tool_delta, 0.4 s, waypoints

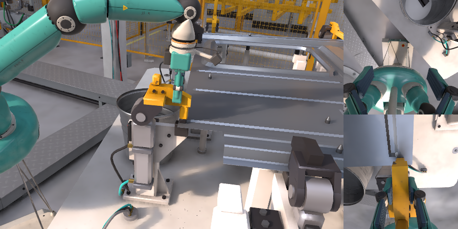R 33 353 795, -4 100 1, -13 1 -99, 26. L -308 208 1121, 0 100 0, 61 0 -79, 96. Camera 799, 2 46 89, 100 -4 0

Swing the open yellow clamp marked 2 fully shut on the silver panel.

R506502502500502500520 L501502500500500500500
